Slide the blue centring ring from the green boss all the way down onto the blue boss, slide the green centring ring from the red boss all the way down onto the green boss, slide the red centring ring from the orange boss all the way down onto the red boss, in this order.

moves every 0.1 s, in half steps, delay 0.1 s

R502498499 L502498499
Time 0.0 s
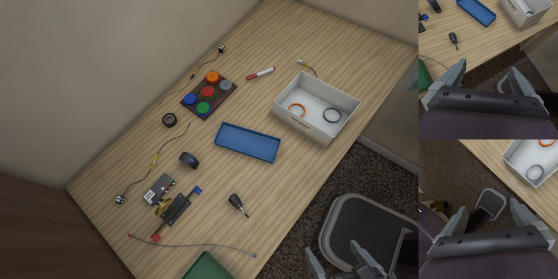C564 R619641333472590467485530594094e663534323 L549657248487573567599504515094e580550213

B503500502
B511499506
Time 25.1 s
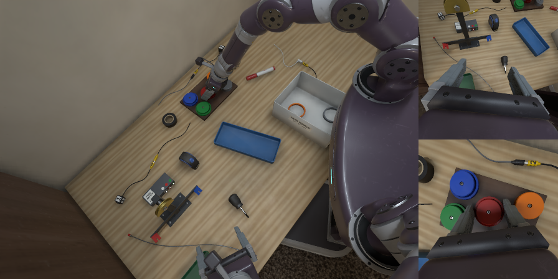C564 R468704403452587513525500597066e530596377 L484657252468573561590503543094e524550228

hold
R502500499500500500510
R502496499500500500508
R500488500
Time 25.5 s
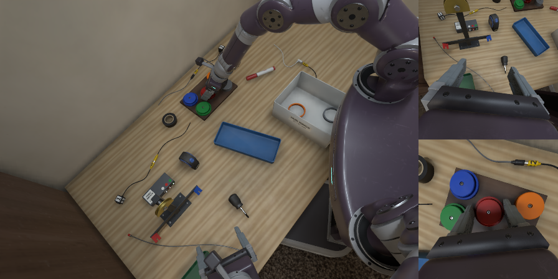C564 R468704403451587513525500597066e530597377 L484657252468573561590503543094e524550228

R500478500
R502470499
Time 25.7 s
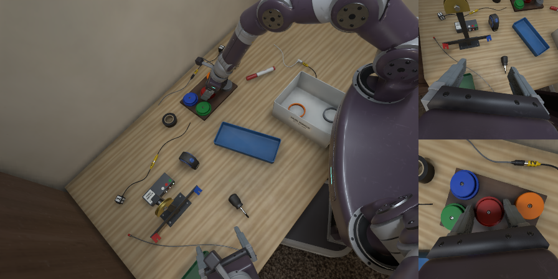C564 R468704403452587513526500597066e530596377 L484657252468573561590503543094e524550228

R506464500
R516458496e506456500 Le499500503
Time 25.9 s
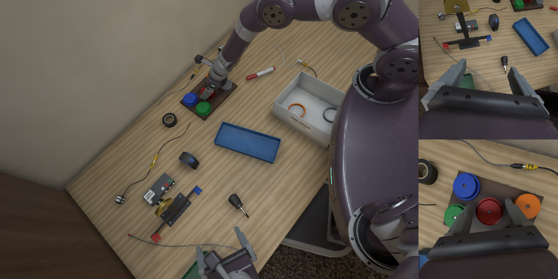C564 R468701403452587513525500597074e530593377 L484657252468573561590503543094e524550228

R529452493e518448497
R539444491e527442492
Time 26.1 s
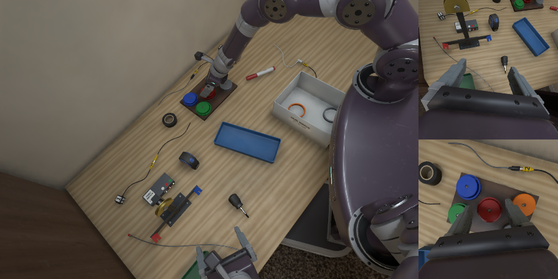C564 R469696403451586513525500597074e531588377 L484657252468573561590503543094e524550228

R541442490e529438493 Le498500501
R538446492
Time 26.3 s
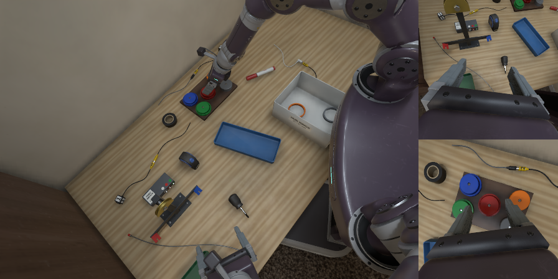C564 R473690402451586513525500597074e534582376 L484657252468573561590503543094e524550228

R533454491
R523470493
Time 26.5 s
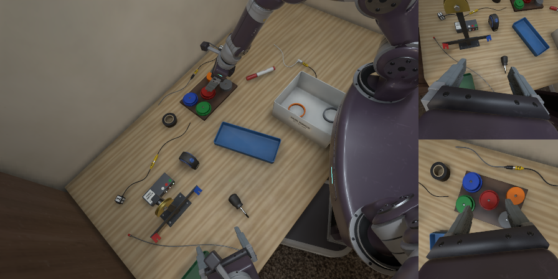C564 R477684401451586513526500597074e538576375 L484657252468573561590503543094e524550228

R514482497
R508490499
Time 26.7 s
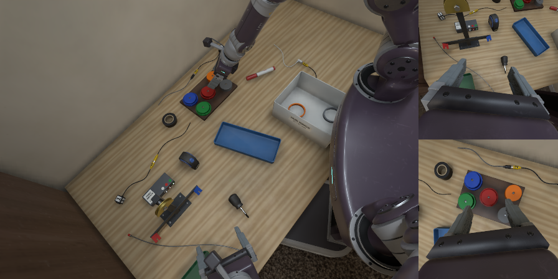C564 R480680400451586513526500597074e540572374 L484657252468573561590503543094e524550228

hold
hold
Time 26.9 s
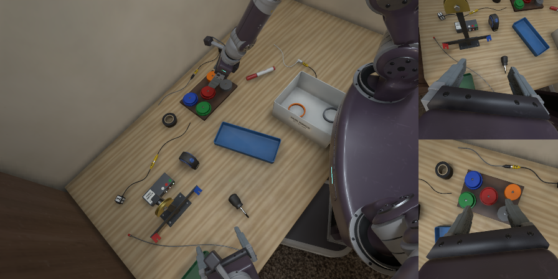C564 R480679400451586513526500597074e540571374 L484657252468573561590503543094e524550228

R502500499
hold
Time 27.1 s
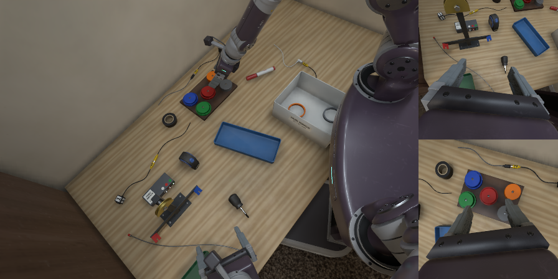C564 R480679400451586513526500597074e540570374 L484657252468573561590503543094e524550228

hold
hold
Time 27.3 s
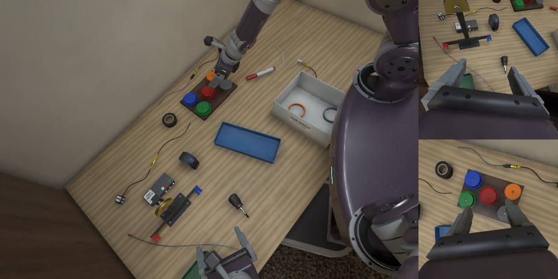C564 R480679400452587513526500597074e540571374 L484657252468573561590503543094e524550228

hold
hold
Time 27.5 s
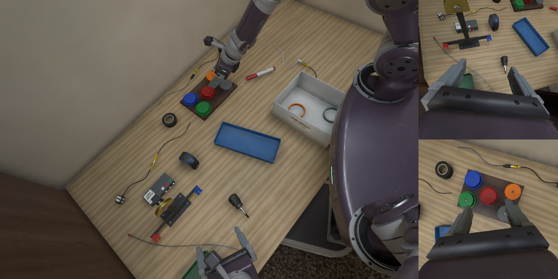C564 R480679400452587513526500597074e540571374 L484657252468573561590503543094e524550228

hold
hold
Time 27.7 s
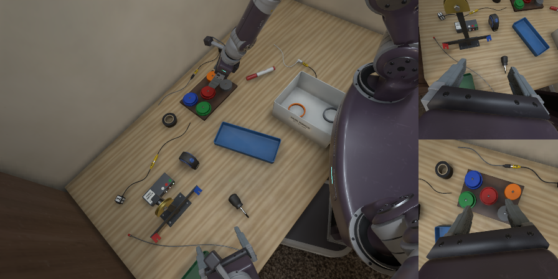C564 R480679400452587513526500597074e540571374 L484657252468573561590503543094e524550228

done
